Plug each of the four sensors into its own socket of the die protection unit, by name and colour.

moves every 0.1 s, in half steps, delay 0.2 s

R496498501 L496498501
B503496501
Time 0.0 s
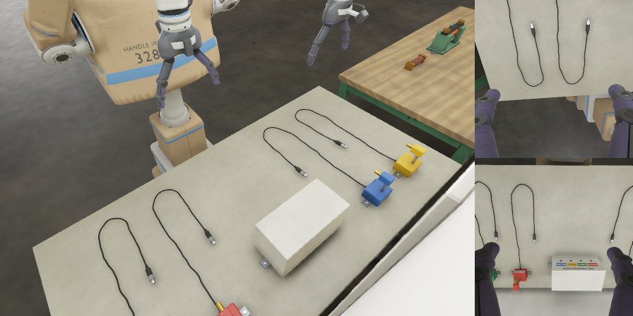C548 R468590386500600500581500559126t500426646i500574647e414526408 L562600442500600500419500441126t500575646i500426647e532531488

B509485504
B517471507
B523461509
B526458509
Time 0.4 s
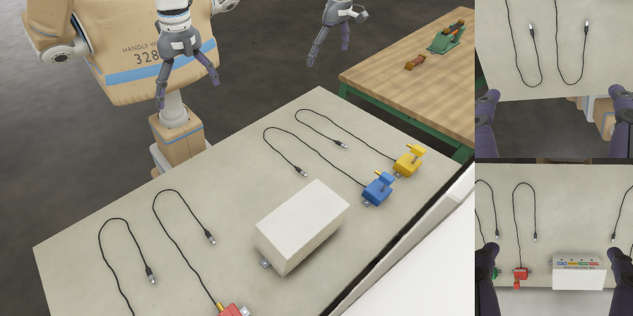C548 R467590383499600499581501559126t500426646i500574647e413526406 L561600439499600500420499441126t500575646i500426647e530531485

B523462508
B517472506
B509485504
hold
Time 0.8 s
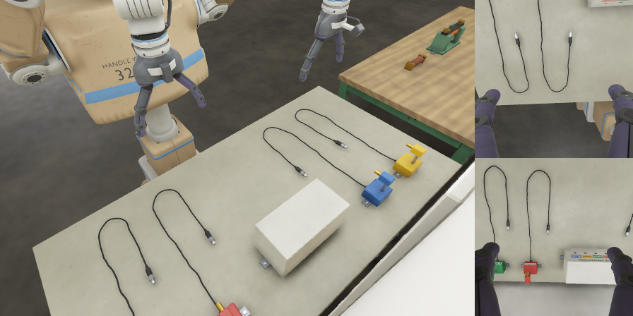C548 R461591363500600501579500561126t500426646i500574647e407526387 L553600422500600501421500439126t500575646i500426647e522531469

hold
hold
hold
hold
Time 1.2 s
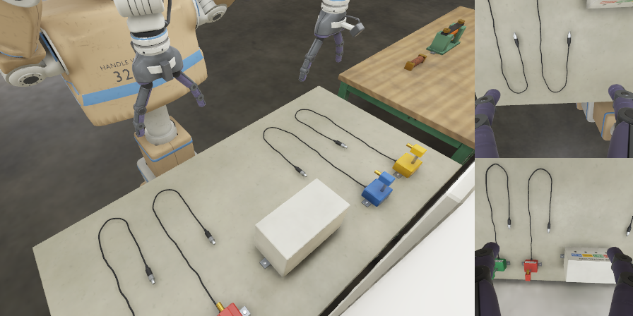C548 R461590364500600499579501562126t500426646i500574647e406526383 L554600423500600500421499438126t500575646i500426647e521531467

R493500498
hold
hold
hold
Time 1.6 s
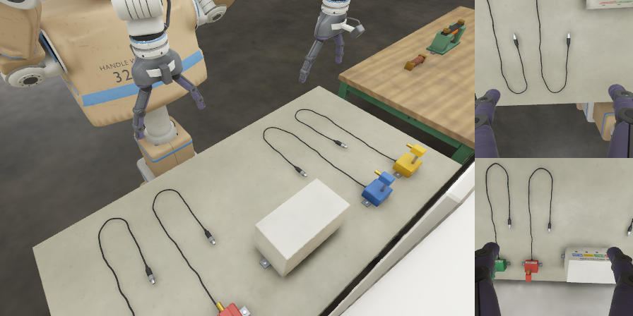C548 R461590362500600500579500562126t500426646i500574647e406526383 L553600422500600500421500438126t500575646i500426647e521531466

R493502498502500499500t500503500i500497500 L494504499497494503500t500497500i500504500
R492506494505500496500t500512500i500488500 L495512497492484506500t500488500i500512500e514506517
R491514492509500495500 L495522497486468512500t500488500i500512500e526510538
R490520491512500493500t500510499i500489499e475506451 L493532498483452517500t500490500i500511500e542526551
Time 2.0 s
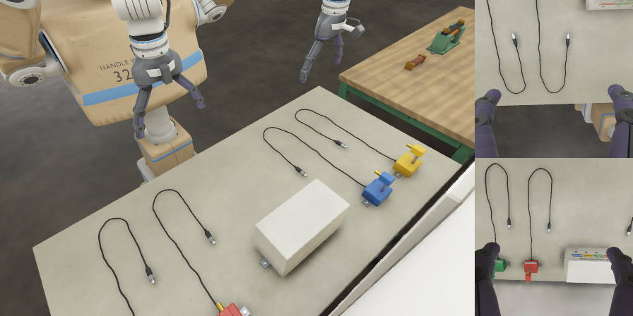C548 R461591362501600501579499562123t500430646i500569647e405526381 L553601421497600497425496434123t500570646i500431647e522532469

R488530486514506488500t500507500i500490500e461514431 L492542496481434524500t500493500i500511500
R485536482517514486500t500506500i500489500 L491548495480422529500t500494500i500511500
R480542475520524483500t500505500i500488500 L489550493484416534500t500495500i500511500
R477550472522534482500t500506500i500489500 L491550495488410539500t500494500i500511500
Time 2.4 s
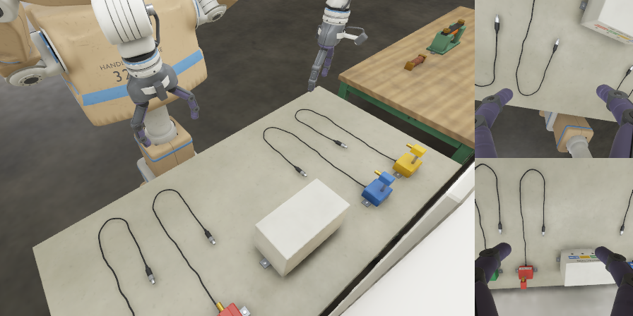C548 R460596360507599510580489559099t500441646i500557647e400527372 L552609420488598483456479413099t500559646i500444647e530537478

R473556471523542481500t500507500i500489500 L491548495493410542500t500493500i500511500
R471560472523546481500t500508500i500488500 L489548496495412544500t500492500i500511500
R469560472523548481500t500508500i500488500 L487548497494414546500t500492500i500512500
R470558473522548479500t500508500i500488500 L487546497496416548500t500492500i500512500
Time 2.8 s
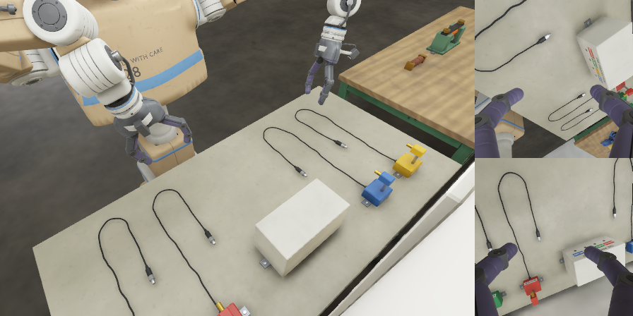C548 R455610353526594522591468528075t500450646i500542647e380542346 L551622418477590462534471411075t500550646i500458647e541556495

R470560473520550478500t500508500i500488500 L489548499497416549500t500492500i500512500
R467562473520550478500t500508500i500488500 L487548497497416552500t500492500i500512500
R465560474520550478500t500511500i500494500 L487546497496418555500t500489500i500506500
R467558476520550478500t500512500i500494500 L486544499496422555500t500488500i500506500
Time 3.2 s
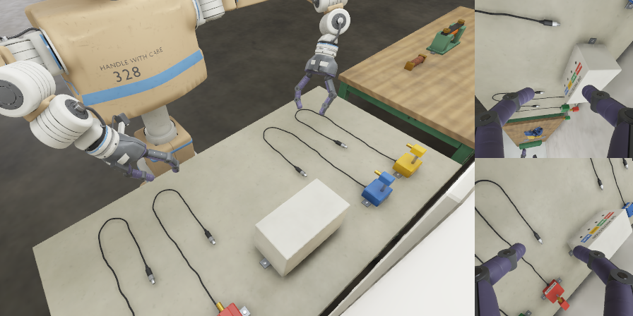C548 R450623347549584522587453488051t500460646i500528647e360560335 L549632417476579444587492451052t500540646i500472647e543571507

R467560476520550478500t500512500 L487544500496422558500t500487500
R465560477520552478500t500503499i500494498 L487546500495422559500t500496499i500507498
R466558478518552477500t500515495i500477491 L486544502493424560500t500485495i500524491
R466556481518552477500t500504499i500495498 L484544503492426562500t500495498i500506498
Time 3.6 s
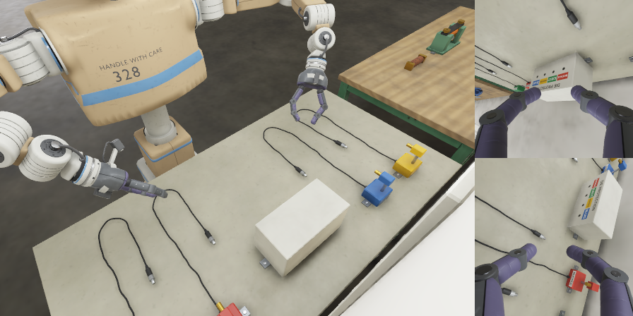C548 R444636341568572512567445450032t500473646i500522647e341576336 L547642416482568429595532506032t500526646i500478647e541580517

R466556481519552479500t500514496i500483494 L484544503491428565500t500486496i500514494
R466554481520552481500t500497503i500512505 L483542501490428566500t500504502i500487504
R466550481520552481500i500512504e470532520 L486540502487430566500t500504503i500488504
R465550483520552481500t500494503 L484540503485432567500t500507503e501522494
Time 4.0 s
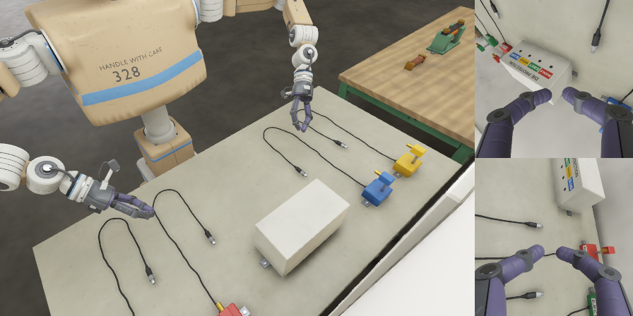C548 R438647337579562494537446425008t500483643i500508642e330585340 L544650416492559419561567543008t500516643i500492642e539584522

R465548483519552479500 L483540504484432568500e503526485
R465546483519552479500 L484536503483434567500
R465546483520552481500 L484536503480436566500
R463546484520552478500 L485534504477434566500
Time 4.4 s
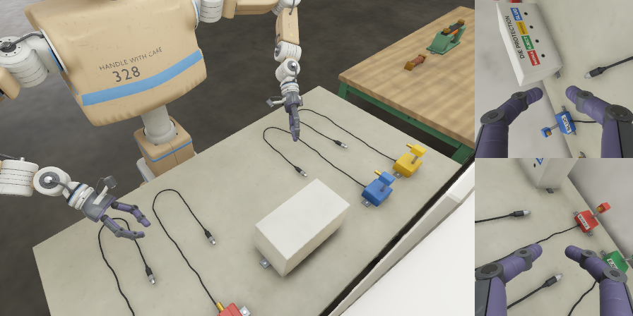C548 R431658332580553472497457410027t500478646i500521646e325592344 L542659416509550414496587550027t500523646i500479646e538589522

R466544484519552476500 L484534506475436567500
R466542484518552477500 L484532506473436567500
R467538486518550477500 L485532504470436567500e490566459
R469534487515548477500 L485532504467436567500
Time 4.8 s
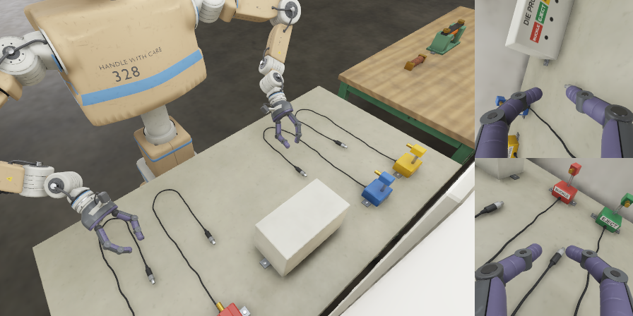C548 R423668328573548450457475413028t500478646i500522646e326603347 L539667417527544414436575518028t500523646i500478646e538599517

R474530488510542481500 L485530504466438562500
R477526491507538484500 L484530506466438559500
R485516494504530486500 L488524505468448550500
R489512496504522489500 L490518503474458540500
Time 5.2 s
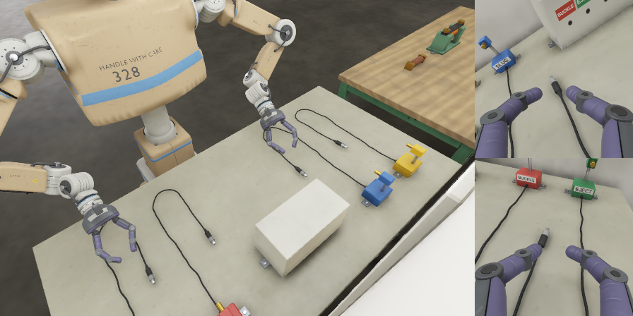C548 R415677324558544432426494433028t500478646i500522646e331619353 L536676418547542423412527461028t500523646i500478647e532618508

R493506495502514493500 L493512501482470525500
R496504498501510494500 L496506501490482513500e481526495
L497500503495492507500
hold
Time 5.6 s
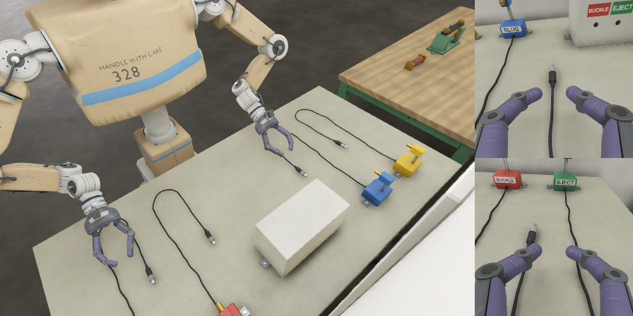C548 R413679323552542426418500443028t500478646i500522646e334624355 L535679418556542429421501439028t500523646i500478646e527626505

Re495502504
L500498500
hold
hold
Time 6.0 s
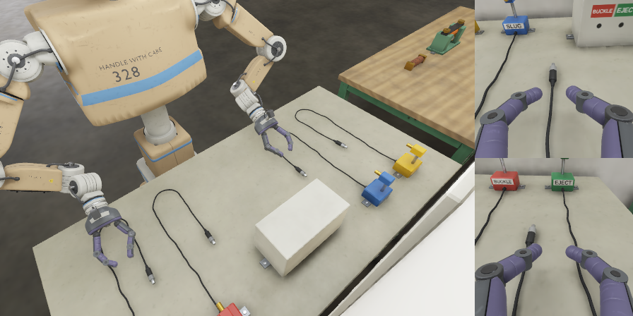C548 R413679323552542426418500443028t500478646i500522646e334625356 L535679419556543429421500438028t500523646i500478646e526626506

L503500495
L509504490
L519510479
L526516468500502500500
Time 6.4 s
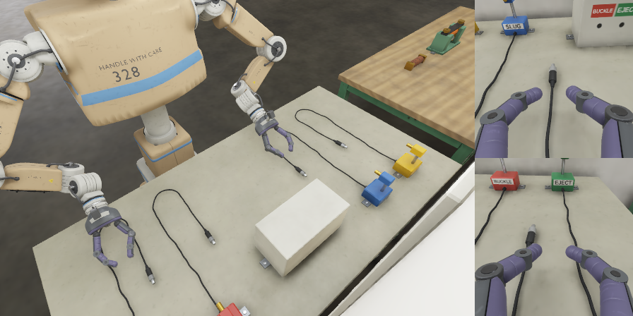C548 R413679323552542426418500443028t500478646i500522646e334625356 L536680418556542429421500438028t500523646i500478646e526626505

L535522458500504500500
L538524455500504500500
L530526464
L518526477500502500500
